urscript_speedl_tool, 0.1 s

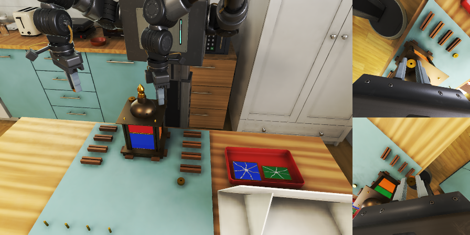R -344 367 621, 0 100 0, -76 0 65, 23. L -56 418 625, 0 100 0, 28 0 -96, 24. Base. Camera 610, 0 63 78, 100 -1 0

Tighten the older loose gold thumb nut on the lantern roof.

speedl(in_tool([0.000, 0.000, 0.000, 0.00, 0.00, 0.00]), a=5) # right
rq_move(255) # right
speedl(in_tool([0.000, 0.000, 0.000, 0.00, 0.00, 0.00]), a=5) # left
rq_move(221) # left
set_base([0.000, 0.000, 0.00])
